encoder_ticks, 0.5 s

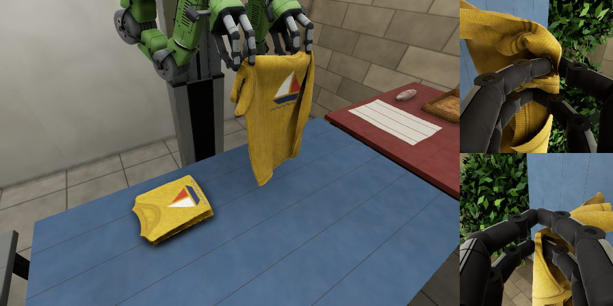R joints -27 -36 80 111 100 147 -47, 438 -106 450, 71 0 -70, -70 1 -71, 0, tips 18 -4 147, 18 5 148, -18 8 148, -18 -8 149. L joints -34 -36 79 110 32 -144 -107, 432 76 438, 71 -1 -70, 70 0 71, 0, tips 19 22 145, 18 6 142, -18 -7 148, -18 2 147. Torso joints 806. Base. Camera 847 -388 612, -63 40 -67, 51 86 2
1745,1639,2963,3313,3191,3719,1508,0,18,-4,147,18,5,148,-18,8,148,-18,-8,149,1658,1640,2949,3295,2414,405,834,0,19,22,145,18,6,142,-18,-7,148,-18,2,147,806,0,0,2048

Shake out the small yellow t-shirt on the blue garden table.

1747,1638,2972,3303,3189,3724,1504,0,18,26,126,18,-39,113,-18,-39,113,-18,38,114,1657,1639,2958,3286,2420,399,840,0,18,-3,134,18,36,117,-18,38,114,-18,-38,114,806,1,0,2048
